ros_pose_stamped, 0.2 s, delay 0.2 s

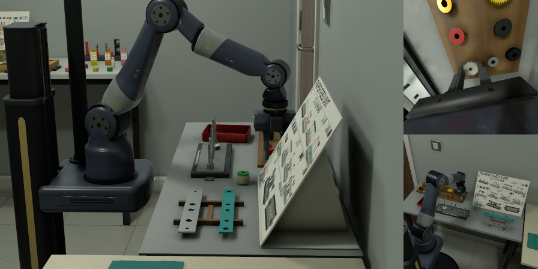R 540 -118 26, 0 0 -100, 100 8 0, 32. Base. Camera 464 -1880 570, -7 96 -27, 100 6 -2
pose: {position: {x: 0.5402, y: -0.1183, z: 0.0261}, orientation: {x: -0.680, y: -0.734, z: 0.002, w: 0.001}}
gripper: {position: 0.0319}
base: {forward: 0.0000, left: 0.0000, turn_left: 0.000}

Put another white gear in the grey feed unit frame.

pose: {position: {x: 0.5269, y: -0.1164, z: 0.0788}, orientation: {x: -0.681, y: -0.732, z: 0.002, w: 0.001}}
gripper: {position: 0.0004}
base: {forward: 0.0002, left: -0.0001, turn_left: 0.000}
